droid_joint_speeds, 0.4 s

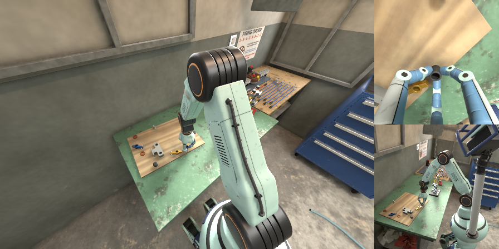R joints 14 27 118 5 26 157, 389 -104 36, -1 0 -100, -100 -8 1, 18, tips 0 -18 146, 13 8 147, -15 9 146. Torso joints 241. Base. Head -37 47. Camera 38 162 709, 55 -42 -73, -61 -80 0

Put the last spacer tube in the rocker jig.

[0.05, -0.20, 0.00, -0.02, 0.19, -0.02, 0.98, 0.000, 0.000, 0.000, 0.000, 0.000, 0.000, 0.000, 0.000, 0.000, 0.000, 0.000, 0.000, 0.000, 0.00, 0.00]
